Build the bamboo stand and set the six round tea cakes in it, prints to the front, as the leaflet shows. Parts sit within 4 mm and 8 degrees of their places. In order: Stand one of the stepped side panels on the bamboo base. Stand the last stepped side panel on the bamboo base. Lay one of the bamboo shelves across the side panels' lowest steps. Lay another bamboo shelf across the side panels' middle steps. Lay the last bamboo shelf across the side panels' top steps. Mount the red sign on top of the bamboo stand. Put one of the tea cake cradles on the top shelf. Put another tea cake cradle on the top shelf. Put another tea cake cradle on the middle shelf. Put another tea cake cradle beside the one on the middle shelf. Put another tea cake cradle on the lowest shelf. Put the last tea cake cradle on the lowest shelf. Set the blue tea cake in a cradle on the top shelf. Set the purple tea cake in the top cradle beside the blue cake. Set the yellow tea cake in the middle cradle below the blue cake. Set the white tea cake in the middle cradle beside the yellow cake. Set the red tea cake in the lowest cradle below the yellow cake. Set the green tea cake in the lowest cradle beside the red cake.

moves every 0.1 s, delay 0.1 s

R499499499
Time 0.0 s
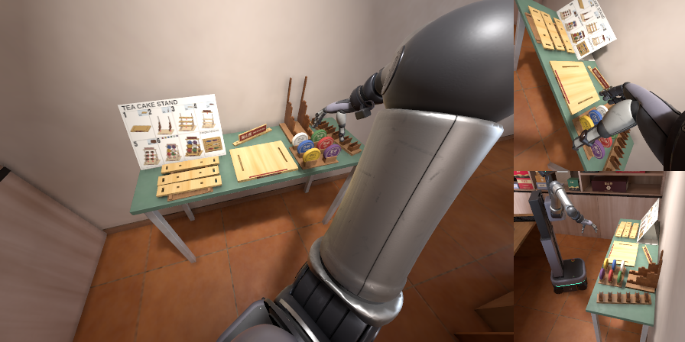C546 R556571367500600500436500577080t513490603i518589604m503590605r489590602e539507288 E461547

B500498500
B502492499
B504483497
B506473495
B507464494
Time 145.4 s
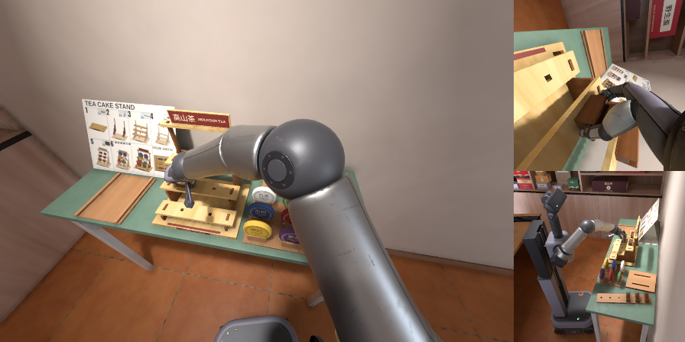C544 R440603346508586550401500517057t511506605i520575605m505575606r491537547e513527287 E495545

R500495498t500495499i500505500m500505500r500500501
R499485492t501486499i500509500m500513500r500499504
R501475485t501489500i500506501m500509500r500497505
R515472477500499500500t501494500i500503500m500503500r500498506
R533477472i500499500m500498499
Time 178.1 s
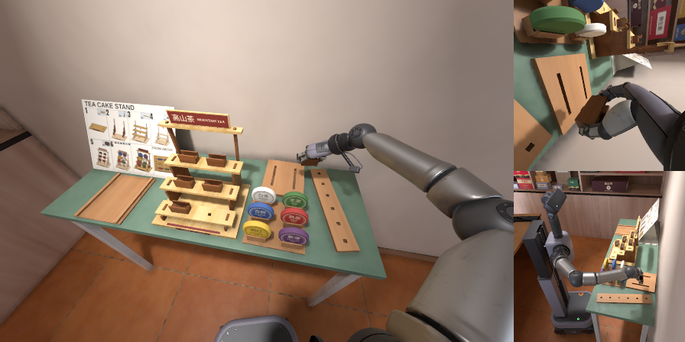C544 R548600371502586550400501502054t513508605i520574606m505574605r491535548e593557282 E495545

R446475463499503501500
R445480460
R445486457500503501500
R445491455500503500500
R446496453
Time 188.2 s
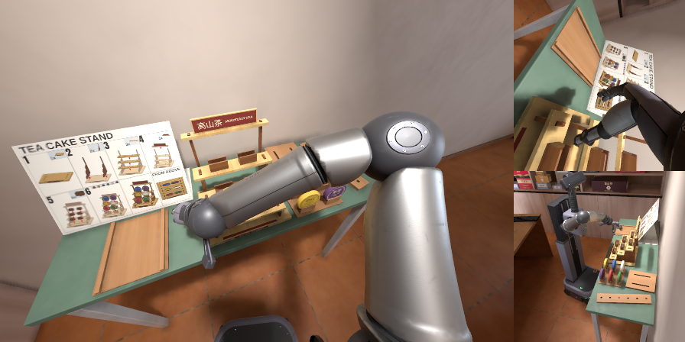C544 R459602312508587548401500516078t513494604i520584606m505585605r491534555e545529295 E495545

R530487514499510507500t500511500i500491500m500490500
R547481522498515511500t500512500i500489500m500488500
R556479526498517513500t500511500i500490500m500488500
R560481528497519514500t500512500i500490500m501488500
R561483529497519514500t500512500i500489500m501488500
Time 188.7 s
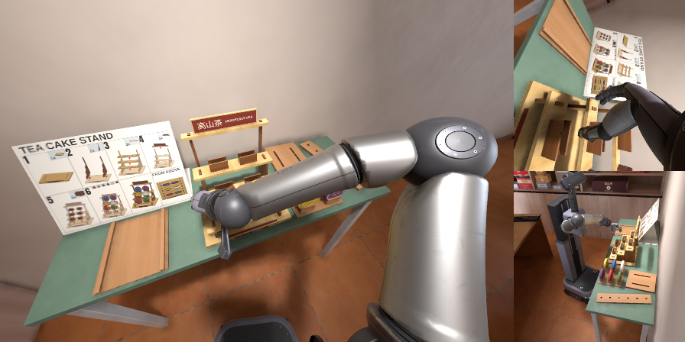C544 R472597318505589545405490530055t513506605i520573606m505573605r491534555e560530292 E495545

R562488529497520514500t500510500i500490500m500490500
R562492529497520513500t500503500i500495500m500495500
R562497529497520513500t500503500i500496500m500497500
R562500528497520513500t501507499i500495499m500496499e549539468
R560503528498520513500t500502500i500499500m500499500
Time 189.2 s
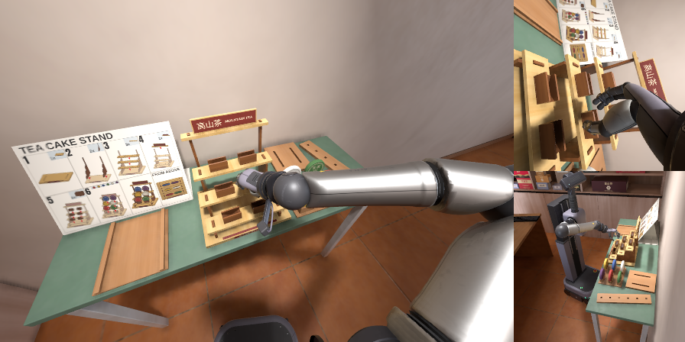C544 R500592332498592540424473558029t513518605i520560606m505560605r491534555e591543278 E495545

R558507527498519513500
R554510526498518512500
R552513524498517512500
R551516524498516511500
R549518523498516511500
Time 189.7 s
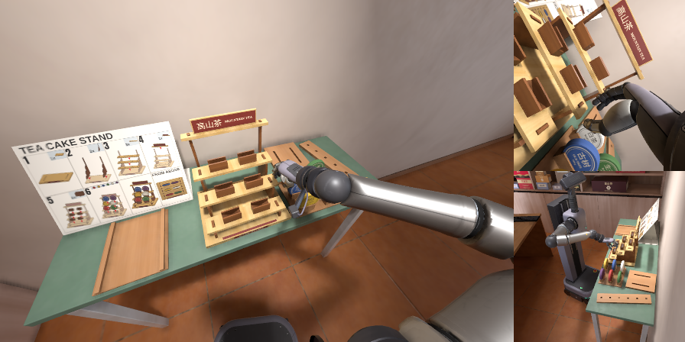C544 R524596343491592539448463577027t513519605i520560606m505559605r491534555e603558266 E495545

R545518521498515510500
R538516517498513509500
R524511511
R511505505
hold
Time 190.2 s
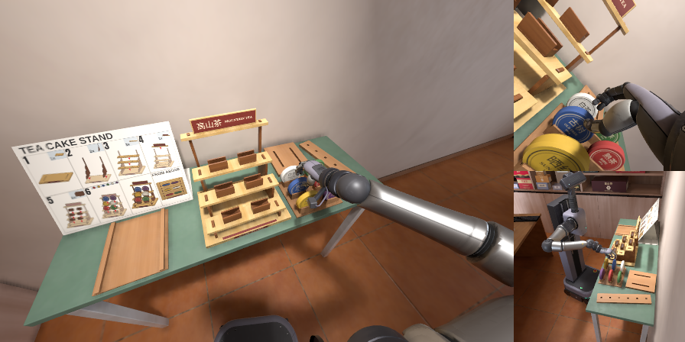C544 R540603351486591538468460586027t513519605i520560606m505559605r491534555e606564260 E495545

R499499500500501500500
hold
hold
hold
hold
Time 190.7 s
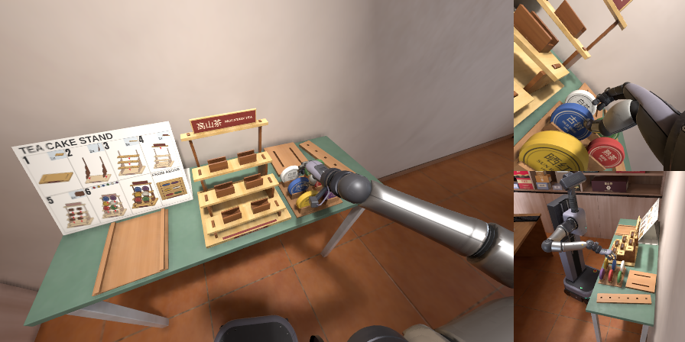C544 R541603351486591538469459586027t513519605i520560606m505559605r491534555e606564260 E495545

hold
hold
hold
R498499500
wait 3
R497511504t500504500i500494500m500496500
R496520509500499500500t500505500m500495500
R495523509t500505500i500493500m500495500
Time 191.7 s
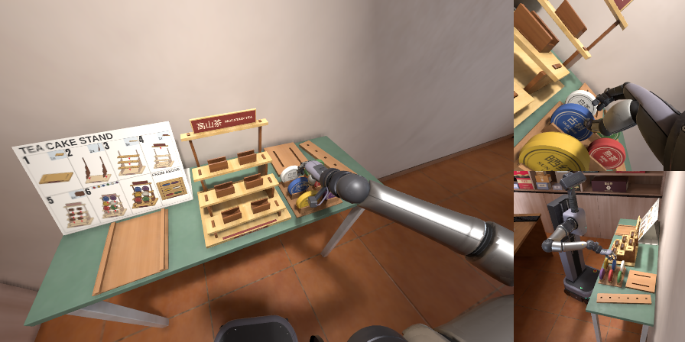C544 R540604352486591538469459586023t513521605i520557606m505557605r491534555e606564261 E495545

R497517507t500505500i500493500m500495500
R498509503t500503500i500498499m500495500
Rt500502500i500497499m500499500
Rt500507498i499495499m500498499
Rt501513496i499492498m499496498r500500497
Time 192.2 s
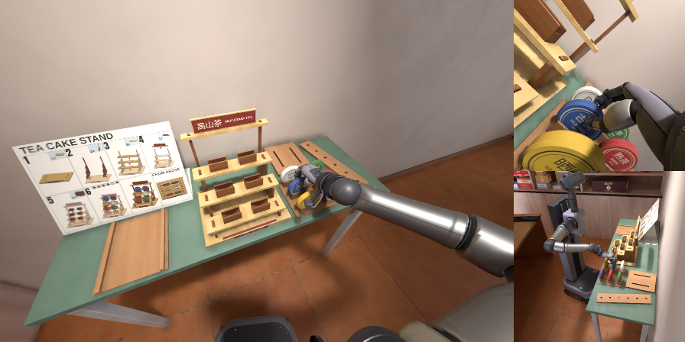C544 R539610354485591538468459586016t513524605i520553606m506553606r491534555e604563265 E495545

Rt501515495i499491497m499494497
Ri499491497
Rm500494497r500500498
R499498500r500500498
R499486500r500500498
R498473500
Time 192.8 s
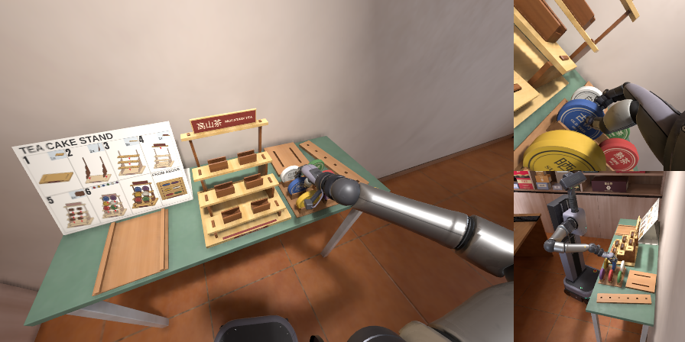C544 R539610354485592538468460586014t513526604i520552606m505553605r491534551e604563265 E495545

R496461499r500501498
R491457497
R481453494501500500500
R470450491t502514495r500501498
R460449488501500500500
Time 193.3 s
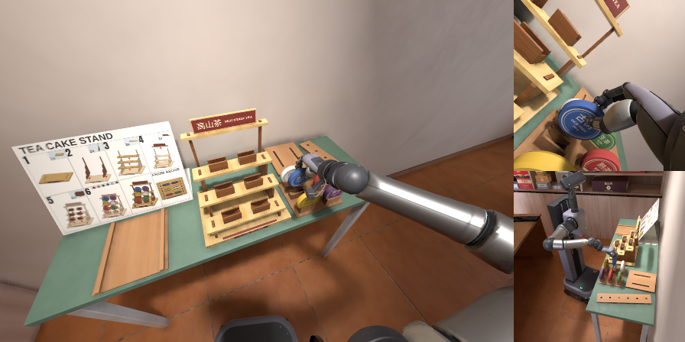C544 R537596353485591538468459586013t512525604i520551606m505552605r491535549e604559264 E495545

R454450486
R450454484501499500500
R446459482502499500500
R442466481
R438471480502500501500e464463523
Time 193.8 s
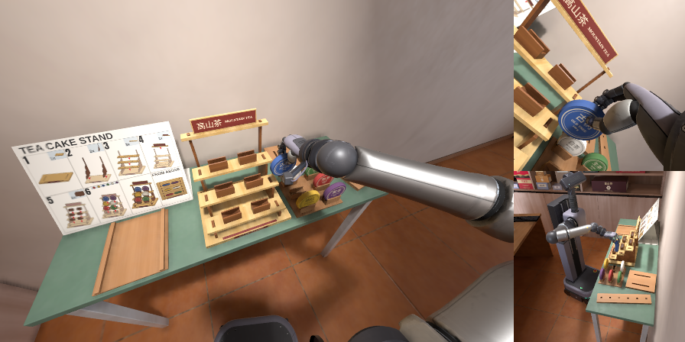C544 R516574347485591539468458585013t512525604i520551606m505552605r491536547e594542273 E495545

R436476480e459465524
R435480480
R435482480501499501500
R436483481
R443487490t503514496
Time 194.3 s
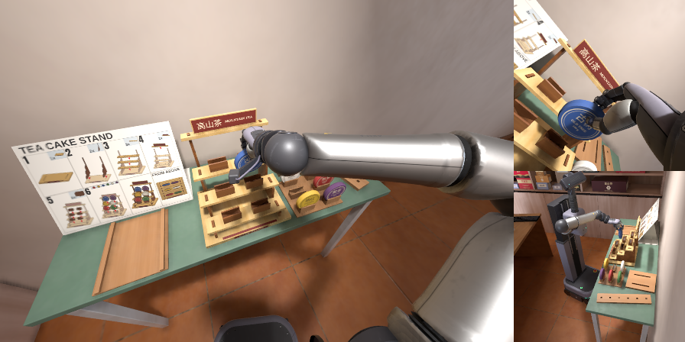C544 R492566339485590541468457584013t512525604i520551606m505552605r491536547e579530280 E495545

R452492502501500500500
R465498518
R475503529e473505518
R482505534
R486506533
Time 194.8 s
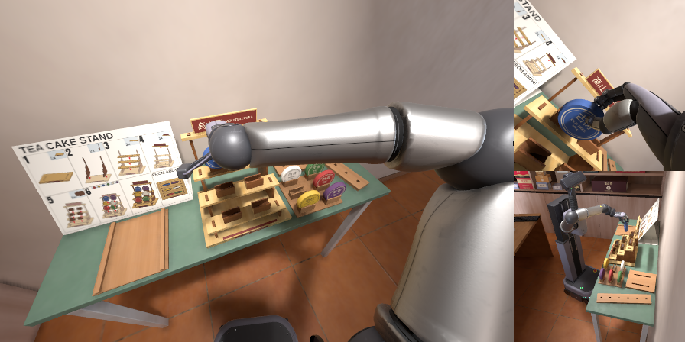C544 R473563341485590541468456584014t513525604i520551606m505552604r491536547e561523287 E495545

R491503523
hold
hold
hold
hold
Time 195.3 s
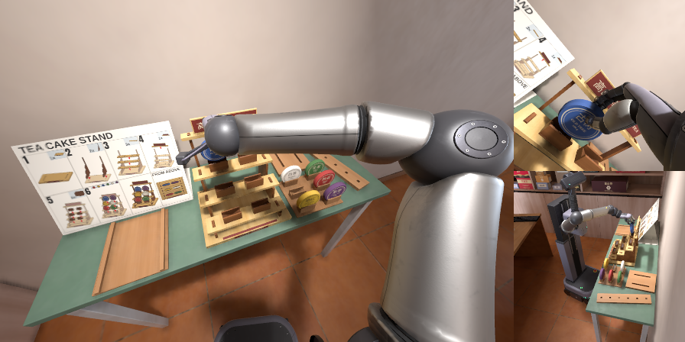C544 R470564350484590541468456584014t513525604i520551606m505552604r491536547e556526291 E495545

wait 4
R500499498
hold
hold
hold
Ri498491497m500496499
hold
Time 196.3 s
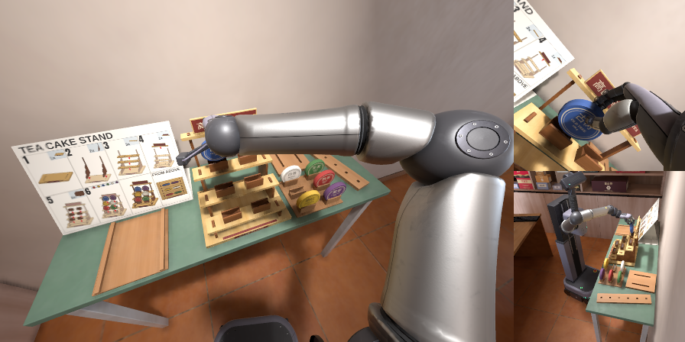C544 R470564350484590542468456584014t513525604i520551606m505552604r491536547e557526290 E495545

hold
R499500499501500501500
R498501499503500501500
R498502499504500502500
R498503499
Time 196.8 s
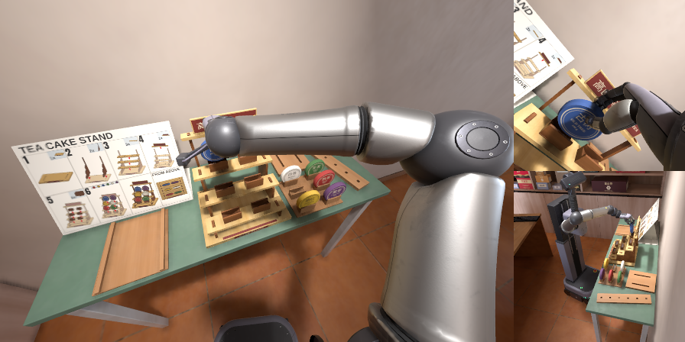C544 R470564350484589542468454583014t513525604i520551606m506552605r491536547e557526291 E495545

R499504499
R499505499
R499506499500500499500
R499506500499500499500
R499506500
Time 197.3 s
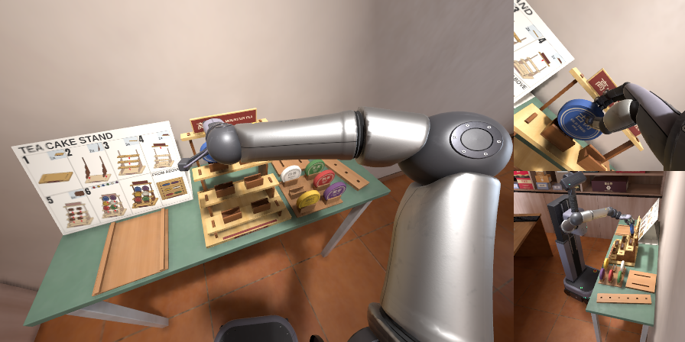C544 R469567350483588545469452582014t513525604i520551606m506552605r491536547e557527291 E495545

R499506500498500499500
R499506501498500499500
R498506501497500499500
R498506502496500499500
R498506502496500499500
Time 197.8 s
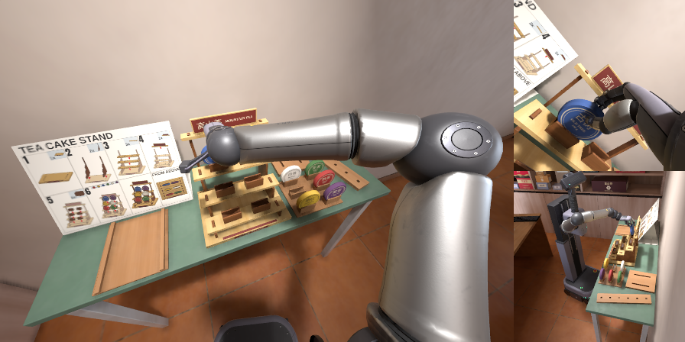C544 R469570351484589542468455584014t513525604i520551606m506552605r491536547e555528292 E495545

R499505502496500498500
R499504501
R499502500
hold
hold
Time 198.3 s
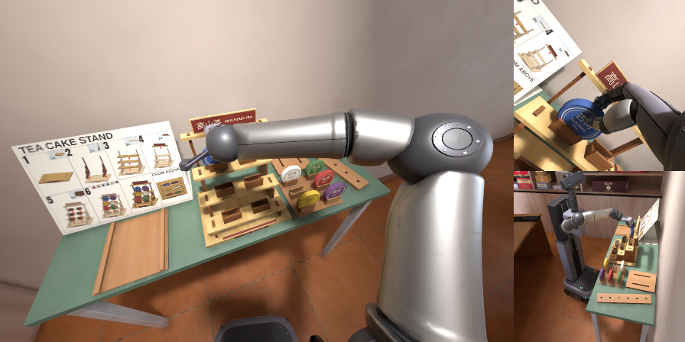C544 R469571351485591538467459585013t513526604i520551606m506552605r491536547e554528293 E495545

Rt501509498i499495499m500497499
R499499500t500501500i500499500m500499500
R499498500t500499500i500501500m500501500
R499496500t500497500i500502500m500502500
R499490498t500497500i500503500m500504500
R501482496t500495500i500507500m500506500r500499501
R504477487t500497500i500506499r500499504
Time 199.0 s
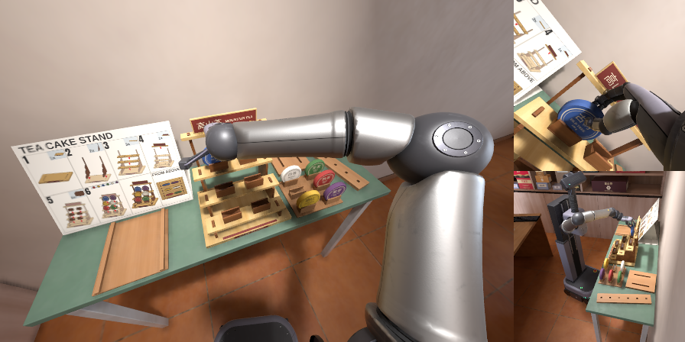C544 R469570352486591538467459585019t513522605i520554606m506555605r491536547e554527292 E495545

R509476477t500498500r500498505e515491487
R518480466r500499505e525491483
R528485461r500499504e534494480
R538497470r500500503
R546510484r500500502
